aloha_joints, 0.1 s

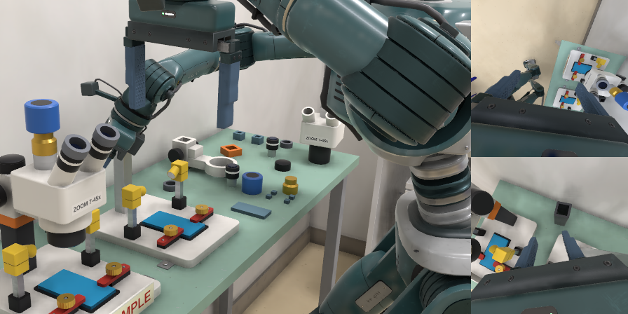R joints 81 9 -90 82 -129 74 64, 567 48 119, 53 10 -84, 26 -96 5, 49. L joints 151 76 -118 113 -64 112 -71, 329 366 351, 1 0 -100, 94 -35 1, 110. Torso joints 361. Base. Camera 175 1018 541, 12 -93 -35, -99 -15 4
[2.629, 1.321, -2.063, 1.975, -1.123, 1.960, -1.247, 1.00, 1.418, 0.149, -1.576, 1.439, -2.243, 1.286, 1.108, 0.45, 0.361, 0.000, 0.000, 0.000]

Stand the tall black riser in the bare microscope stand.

[2.629, 1.322, -2.063, 1.975, -1.123, 1.960, -1.247, 1.00, 1.397, 0.116, -1.591, 1.396, -2.341, 1.326, 1.281, 0.45, 0.361, 0.000, 0.000, 0.000]
